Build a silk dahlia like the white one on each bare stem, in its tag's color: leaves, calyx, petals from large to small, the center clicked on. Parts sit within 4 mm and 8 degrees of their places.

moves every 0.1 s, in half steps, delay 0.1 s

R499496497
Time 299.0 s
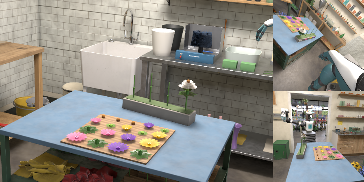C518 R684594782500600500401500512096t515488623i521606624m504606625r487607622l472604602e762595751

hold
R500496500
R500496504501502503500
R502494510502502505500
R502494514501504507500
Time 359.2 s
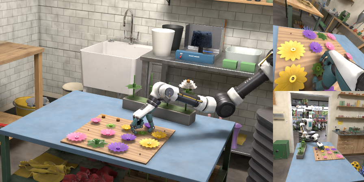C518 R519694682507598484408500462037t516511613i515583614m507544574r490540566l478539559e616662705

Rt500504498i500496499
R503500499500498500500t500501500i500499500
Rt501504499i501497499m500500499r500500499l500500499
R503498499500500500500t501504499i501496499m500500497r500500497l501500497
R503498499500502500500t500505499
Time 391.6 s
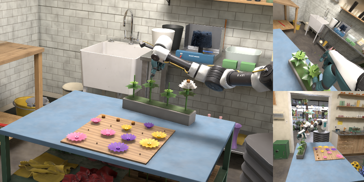C518 R529644757484599502507499600038t515511613i515583614m507544574r490540566l479540558e601625691

R503484497
hold
R503496497
hold
hold
hold
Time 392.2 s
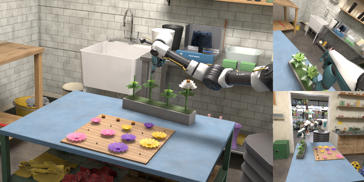C518 R529640757484599502507499600038t515511613i515583614m507544574r490540566l478539559e599623690

Rt500500501i500501502m500500501
Rt501496506i501506507m499501512
Rt503488510i504514511m498513534
Rt498481509i505519508m499541547
Rt498483504i506514503m500555537
Rt501490501i506507500m502544519
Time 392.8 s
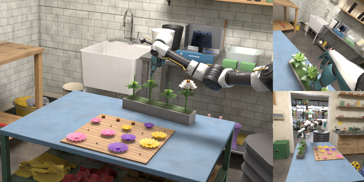C518 R529640757484599502507499600074t516495624i519602625m505567617r490540566l478539559e599624690

Rt500495500m501528503
hold
hold
R489506482501492498500t500503501i500498501m500500499
R469516466502482496500
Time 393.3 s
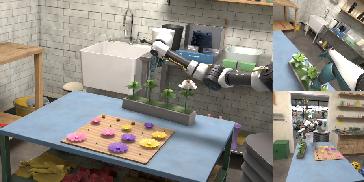C518 R529640757484599502506499600096t515488623i524605624m506606626r490540566l478539559e599624690

R444532444503468495500t500502501
R428542427503458493500
R419554419504450491500
R421562422504446491500
R433580434504444491500
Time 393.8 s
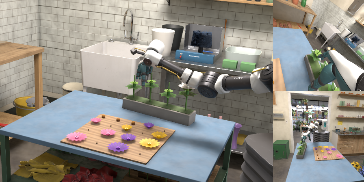C518 R513651742491600500473498596096t515490624i524602625m506604625r490540566l478539559e593630683

R452596451503446493500
R473610472503448493500
R489610486503452493500
R500590496503464495500
R503562497502476496500
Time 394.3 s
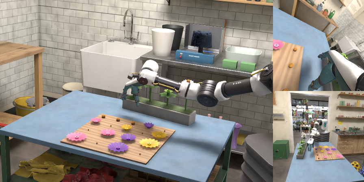C518 R503674733498600500436499577096t515490624i524602625m506604625r490540566l478539559e591639677

R503528497500488500500
hold
hold
hold
hold
hold
